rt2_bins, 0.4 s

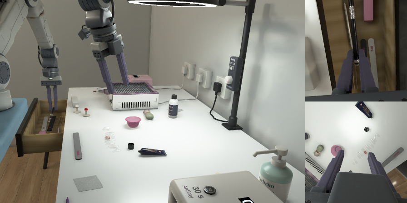R 638 131 947, 27 11 -96, -79 -55 -28, 51. L 413 550 740, 2 -23 -97, -100 1 -2, 10. Camera 531 -604 1136, 27 91 -30, 96 -26 5

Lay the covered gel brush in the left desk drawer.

0 128 128 128 128 128 128 94 128 135 90 130 128 127 255
